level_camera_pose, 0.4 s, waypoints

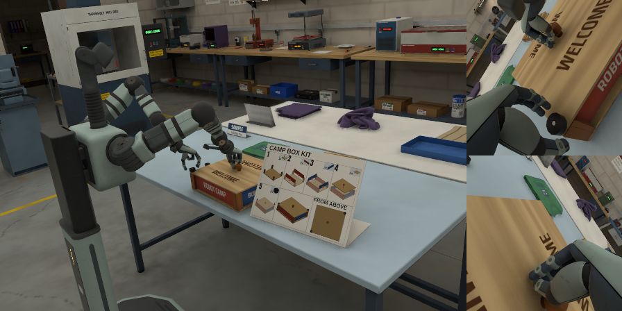R -66 708 1795, 1 100 3, 60 -3 80, 0, tips 10 36 101, 20 39 105, 3 42 104, -9 35 50. L -264 693 1811, -1 100 0, -89 -1 -45, 46, tips 13 -10 104, 20 -68 105, 5 -68 105, -8 -34 55. Base. Camera 1613, -3 34 94, 99 10 0
R484677699501600503560497580000t500500500i500500500m500500500r500500500 L434673703499600500411499455046t500500500i500500500m500500500r500500500 B500500500

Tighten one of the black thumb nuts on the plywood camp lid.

R484678698500600502560498580000t498501501m500503502 L434675703499600500447499415046
